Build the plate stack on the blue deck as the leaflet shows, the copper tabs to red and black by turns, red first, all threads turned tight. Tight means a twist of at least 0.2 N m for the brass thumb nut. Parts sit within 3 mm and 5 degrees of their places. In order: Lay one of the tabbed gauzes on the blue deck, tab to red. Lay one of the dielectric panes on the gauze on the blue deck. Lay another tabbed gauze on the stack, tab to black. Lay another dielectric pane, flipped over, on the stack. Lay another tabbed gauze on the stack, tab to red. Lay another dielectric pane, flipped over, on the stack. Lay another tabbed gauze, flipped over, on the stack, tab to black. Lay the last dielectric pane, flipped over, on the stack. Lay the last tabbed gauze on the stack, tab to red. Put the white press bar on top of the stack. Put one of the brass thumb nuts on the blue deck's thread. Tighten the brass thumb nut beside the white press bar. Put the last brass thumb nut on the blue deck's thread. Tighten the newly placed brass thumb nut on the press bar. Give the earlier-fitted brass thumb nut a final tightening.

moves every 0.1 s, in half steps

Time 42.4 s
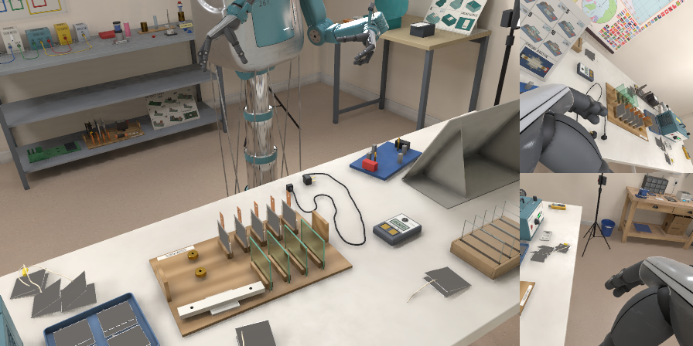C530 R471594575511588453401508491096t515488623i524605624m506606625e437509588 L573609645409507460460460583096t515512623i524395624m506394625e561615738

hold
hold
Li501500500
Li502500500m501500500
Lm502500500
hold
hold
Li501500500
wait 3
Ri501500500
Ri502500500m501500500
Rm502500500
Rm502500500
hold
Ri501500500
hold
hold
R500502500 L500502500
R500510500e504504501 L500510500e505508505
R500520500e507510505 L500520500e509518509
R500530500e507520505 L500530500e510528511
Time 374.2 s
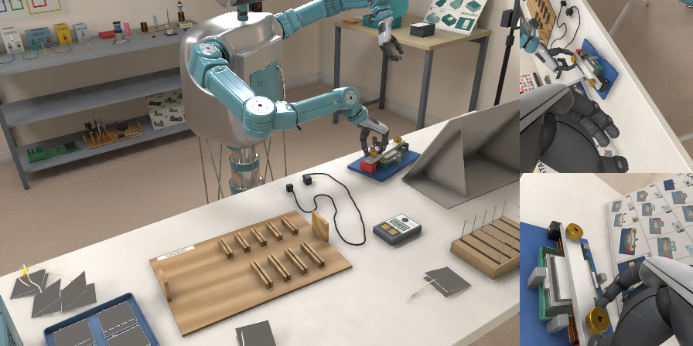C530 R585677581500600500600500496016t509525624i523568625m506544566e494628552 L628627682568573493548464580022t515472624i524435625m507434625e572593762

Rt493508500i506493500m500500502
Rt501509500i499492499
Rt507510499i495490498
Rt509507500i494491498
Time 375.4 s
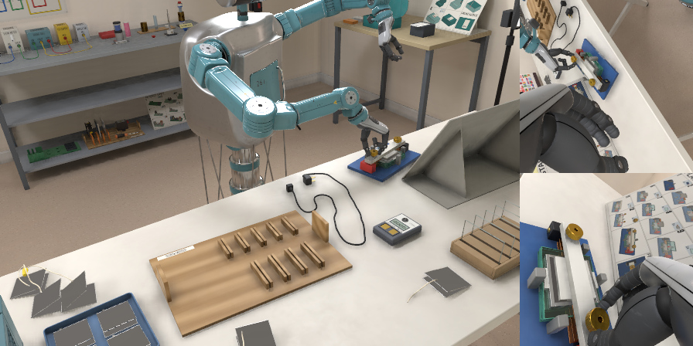C530 R585677581500600500600500496010t512529624i520565625m506544569e494628552 L628627682568573493548464580022t515472624i524435625m507434625e572593762

Rt505500500i497500500
Rt503498500i498502500
Rt502496500i499504500
Rt499497499i501503499
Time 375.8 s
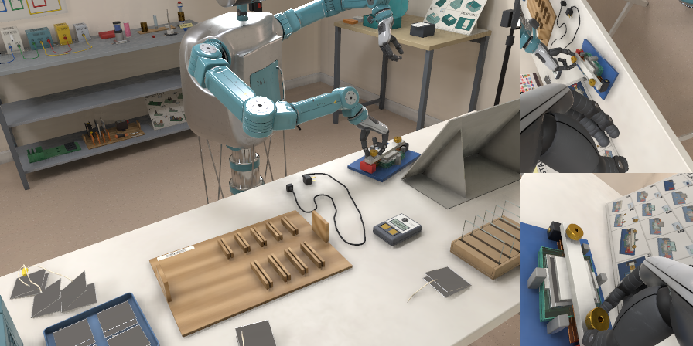C530 R585676581500600500600500496014t517526624i515567625m506544569e494628552 L628627682568573493548464580022t515472624i524435625m507434625e572593762

Rt492499500i507501500
Rt486503500i513497500
Rt484507500i515494500
Rt490508500i510493500
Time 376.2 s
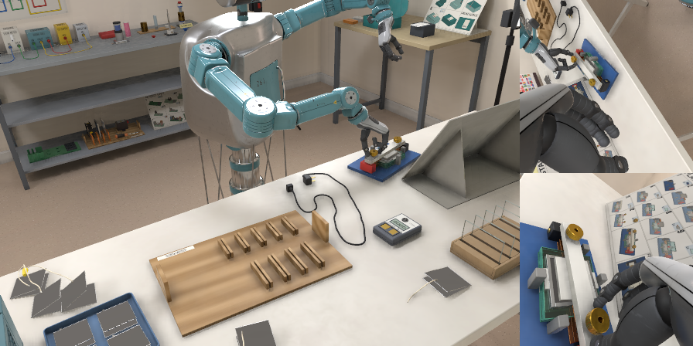C530 R585676581500600500600500496014t507526624i525567625m506544569e494628552 L628627682568573493548464580022t515472624i524435625m507434625e572593762

Rt498509499i502492499
Rt505510499i496490498
Rt507510499i494490498
Rt508505500i495493498
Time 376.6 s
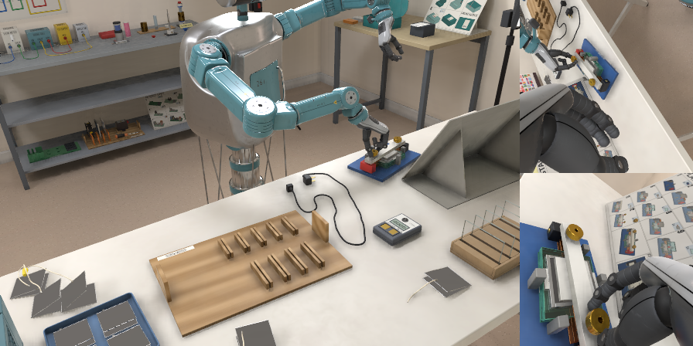C530 R585676581500600500600500496001t502535624i530559625m506544569e494628552 L628627683568573493548464580022t515472624i524435625m507434625e572593762

Ri495493498
Rt509504499i494494497
Rt509504498i493494497
Rt511505498i493494497
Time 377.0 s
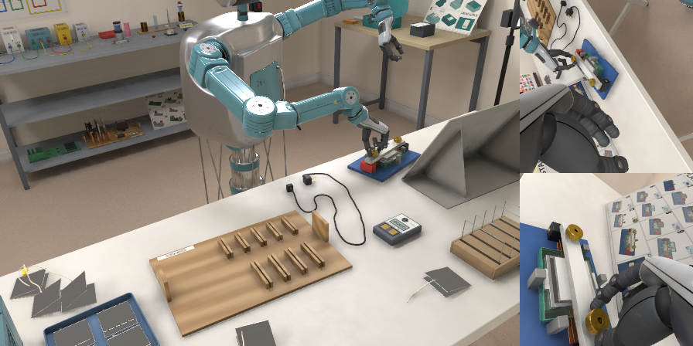C530 R585676581500600500600500496006t505533624i526562625m506544569e494628552 L628627682568573493548464580022t515472624i524435625m507434625e572593762

Rt511506498i493493497
Rt511507498i493492497
Rt509509497i494491497
Rt508510497
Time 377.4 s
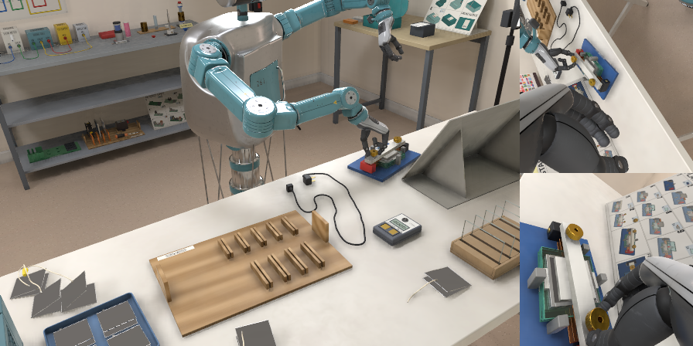C530 R585677581500600500600500496011t514529624i517565625m506544569e494628552 L628627682568573493548464580022t515472624i524435625m507434625e572593762

Rt503499500i498501500
Rt502496500i499504500
Ri500504500
Rt495498500i504503500
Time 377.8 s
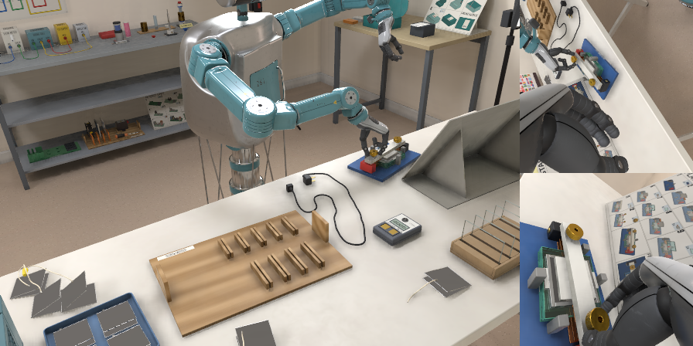C530 R585676581500600500600500496015t517526624i515568625m506544569e494628552 L628627682568573493548464580022t515472624i524435625m507434625e572593762

Rt488501500i511499500
Rt484505500i515495500
Rt486507500i513493500
Rt494509499i505492499
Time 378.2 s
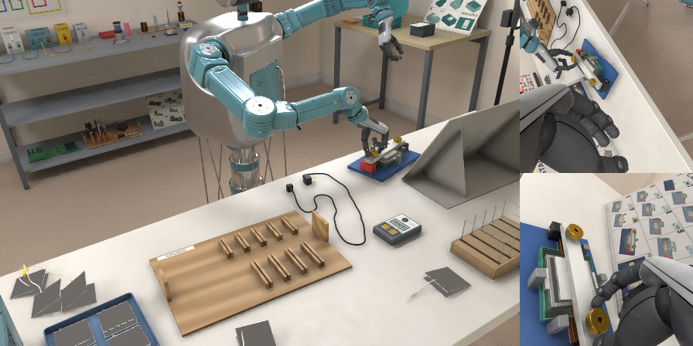C530 R585676581500600500600500496011t502529624i530565625m506544569e494628552 L628627682568573493548464580022t515472624i524435625m507434625e572593762

Rt502510499i498491498
Rt507511499i494490498
Rt509506500
Ri495493498
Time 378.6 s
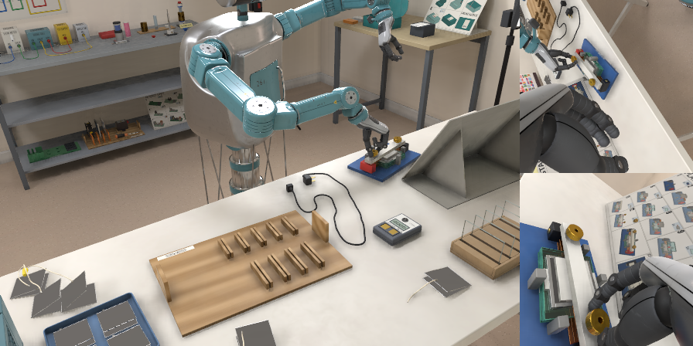C530 R585676581500600500600500496002t502535624i529560625m506544569e494628552 L628627683568573493548464580022t515472624i524435625m507434625e572593762

Rt509504499i495493497
Rt509504498i494494497
Rt510505498i493494497
Rt511506498i493493497
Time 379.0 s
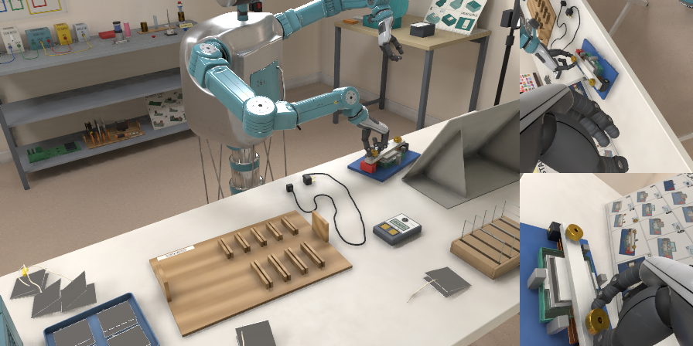C530 R585676581500600500600500496006t505532624i526562625m506544569e494628552 L628627682568573493548464580022t515472624i524435625m507434625e572593762

Rt511507497i493492497
Rt510508497i494491497
Rt508509497
Rt504500500i497500500
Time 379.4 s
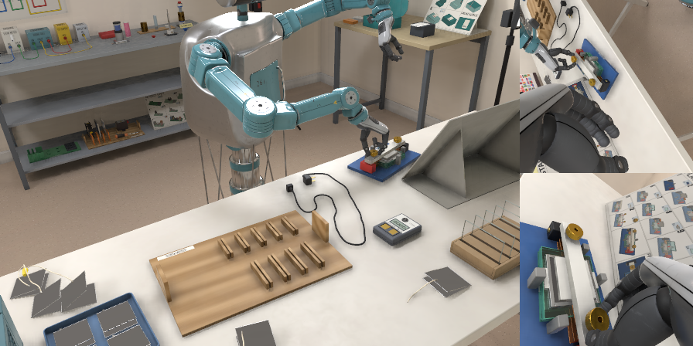C530 R585677581500600500600500496011t515528624i516564625m506544569e494628552 L628627682568573493548464580022t515472624i524435625m507434625e572593762

Rt503498500i499503500
Rt502496500i499505500
Rt498497500i502503500
Rt491499500i509501500
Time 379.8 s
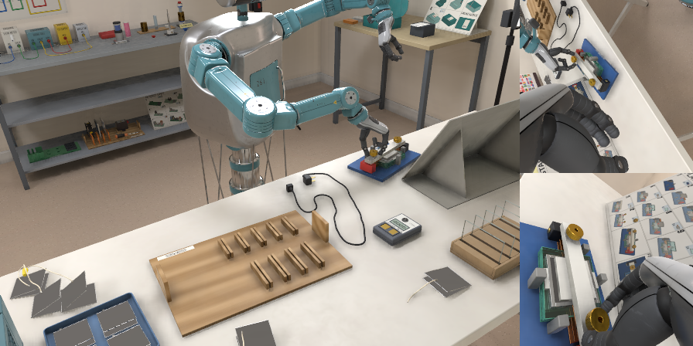C530 R585676581500600500600500496017t517525624i515569625m506544569e494628552 L628627682568573493548464580022t515472624i524435625m507434625e572593762

Rt485504500i514496500
Rt484508500i514493500
Rt490508499i508492499
Rt500509499i501492499
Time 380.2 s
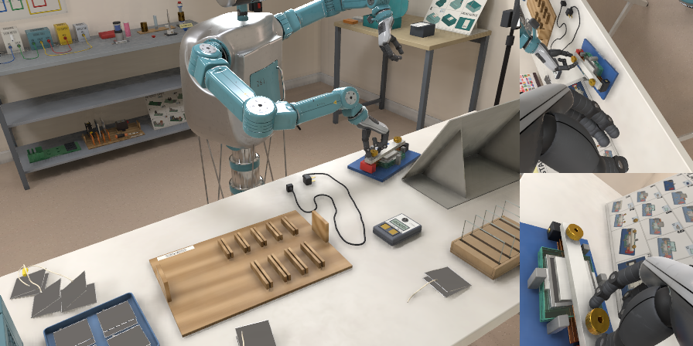C530 R585676581500600500600500496008t500531624i531563625m506544569e494628552 L628627682568573493548464580022t515472624i524435625m507434625e572593762

Rt506510499i495490498
Rt508510499i494490498
Rt508505500i495493498
Ri495493498
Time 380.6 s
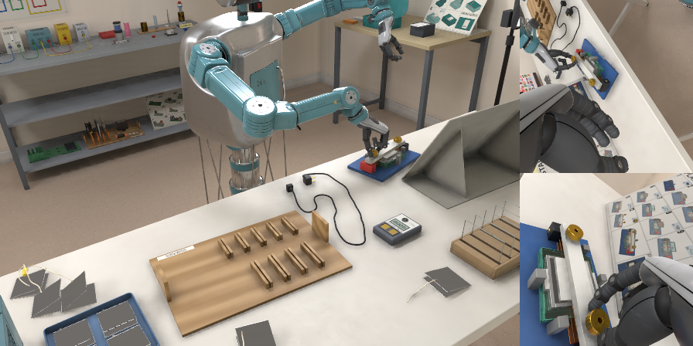C530 R585676581500600500600500496002t502535624i529560625m506544569e494628552 L628627683568573493548464580022t515472624i524435625m507434625e572593762

Rt509504499i494494497
Rt510504498i493494497
Rt511505498i493494497
Rt511506498i493493497
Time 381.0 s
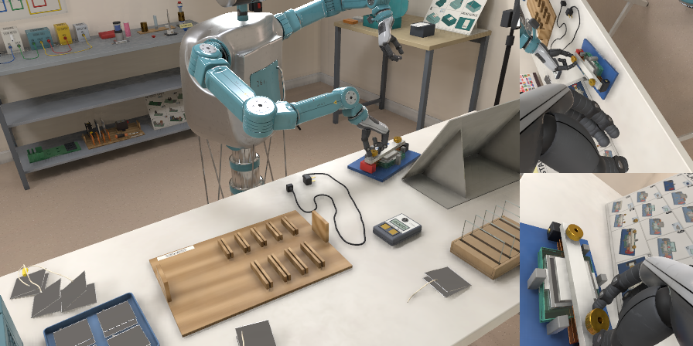C530 R585676581500600500600500496008t507531624i523563625m506544569e494628552 L628627682568573493548464580022t515472624i524435625m507434625e572593762

Rt511508497i494492497
Rt509509497i495491497
hold
Rt503499500i498501500
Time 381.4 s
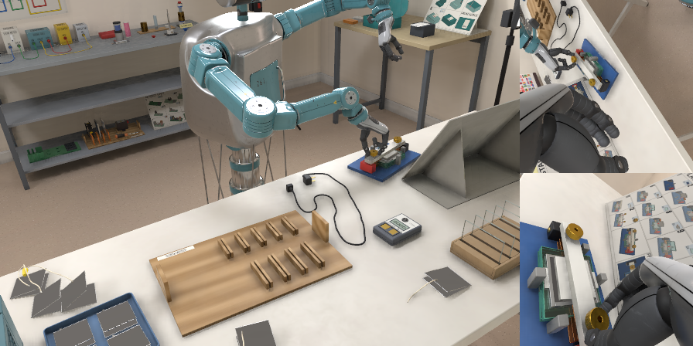C530 R585677581500600500600500496011t516529624i515565625m506544569e494628552 L628627682568573493548464580022t515472624i524435625m507434625e572593762

Rt502496500i499504500
Rt500496500i500504500
Rt494498500i506502500
Rt487502500i513498500
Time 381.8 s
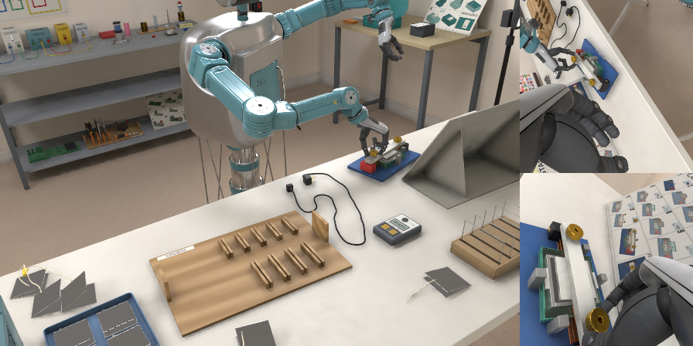C530 R585676581500600500600500496016t517525624i515568625m506544569e494628552 L628627683568573493548464580022t515472624i524435625m507434625e572593762

Rt484506500i516494500
Rt488508500i511493500
Rt496509499i503492499
Rt504510499i497491498
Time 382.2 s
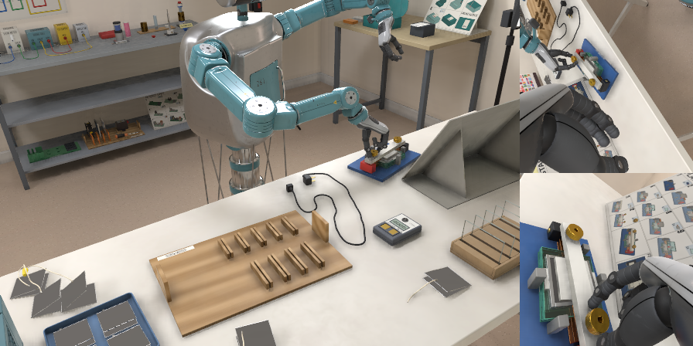C530 R585676581500600500600500496006t500532624i532561625m506544569e494628552 L628627682568573493548464580022t515472624i524435625m507434625e572593762

Rt507510499i494490498
Rt508505500i495492498
Ri495493498
Rt508504499i494494497
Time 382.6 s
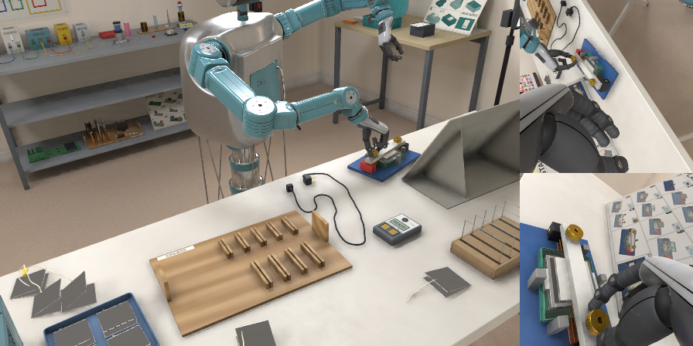C530 R585676581500600500600500496003t503535624i529560625m506544569e494628552 L628627683568573493548464580022t515472624i524435625m507434625e572593762

Rt509504498i493494497
Rt510505498i493494497
Rt511506498i493493497
Rt511507498i494492497
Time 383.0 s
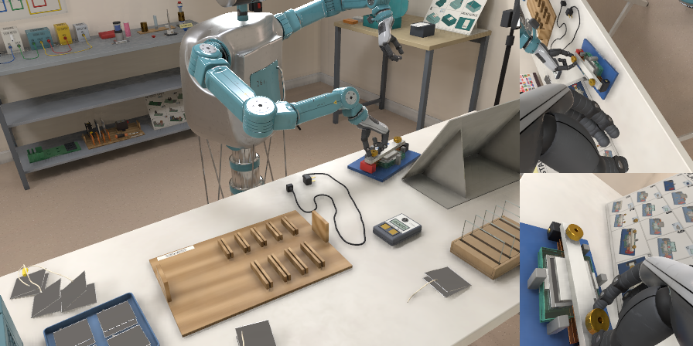C530 R585676581500600500600500496008t507531624i523563625m506544569e494628552 L628627682568573493548464580022t515472624i524435625m507434625e572593762

Rt510508497i494492497
Rt508509497
Rt504500500i497500500
Rt502497500i499504500
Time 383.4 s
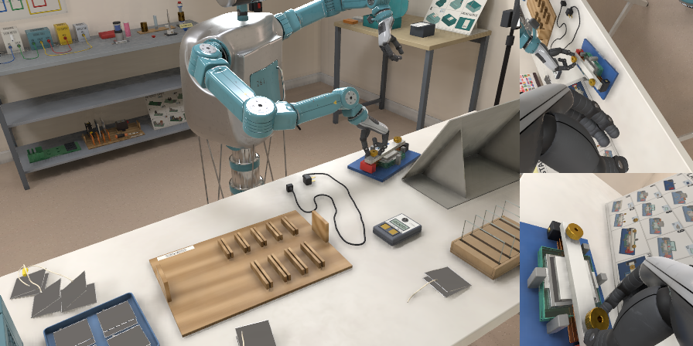C530 R585677581500600500600500496012t516528624i515565625m506544569e494628552 L628627682568573493548464580022t515472624i524435625m507434625e572593762

Rt501496500i499504500
Rt497497500i503503500
Rt490500500i510500500
R500502500t484505500i515495500
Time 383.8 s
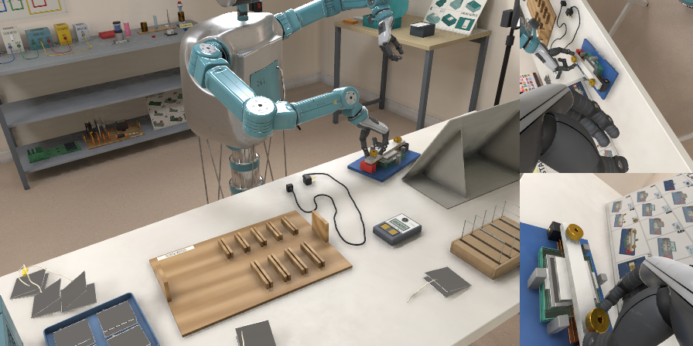C530 R585676581500600500600500496017t515525624i517569625m506544569e494628552 L628627682568573493548464580022t515472624i524435625m507434625e572593762

Rt485508500i514493500
Rt493508499i507492499
Rt501509499i499491499
Rt507510499i495490498
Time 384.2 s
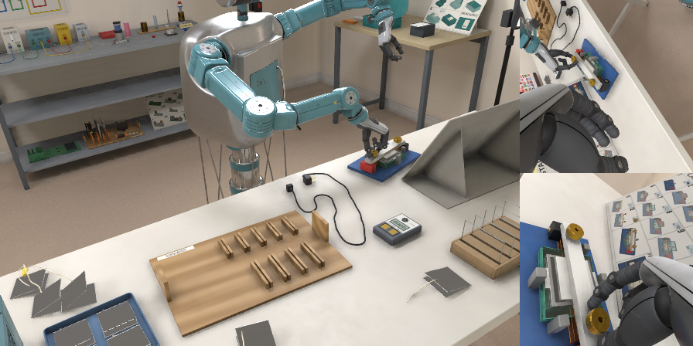C530 R585677581500600500600500496004t501534624i531560625m506544569e494628552 L628627682568573493548464580022t515472624i524435625m507434625e572593762

Rt508507500i494492498
hold
Rt508505499i494494497
Rt509505498i494494497
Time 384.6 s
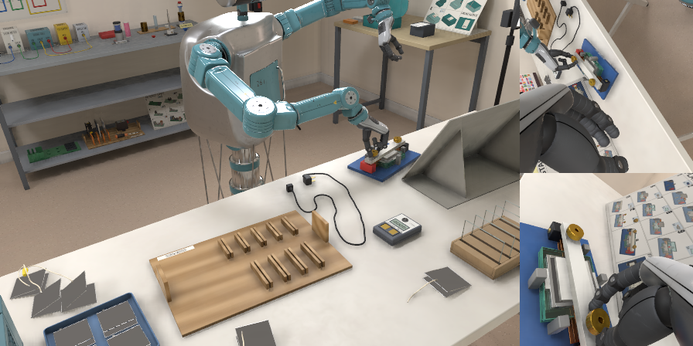C530 R585677581500600500600500496003t503534624i528560625m506544569e494628552 L628627683568573493548464580022t515472624i524435625m507434625e572593762

Rt510505498i493494497
Rt511505498i493493497
Rt511507498i493493498
Rt510508497i494492497
